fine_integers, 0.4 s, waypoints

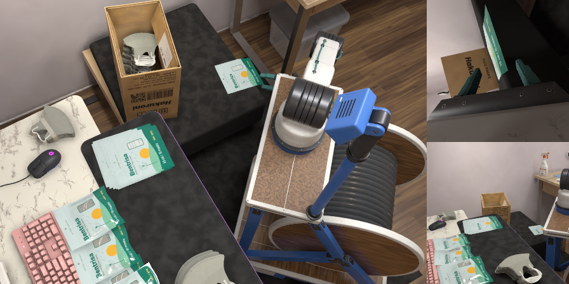R 393 -543 9, 97 -10 -24, -24 3 -97, 76. Camera 366 784 1848, 8 -45 -89, -97 -26 4
39291,-54304,873,-13265,14731,-11512,7600

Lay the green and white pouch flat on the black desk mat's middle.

42694,-54715,822,-13273,14775,-11515,7600
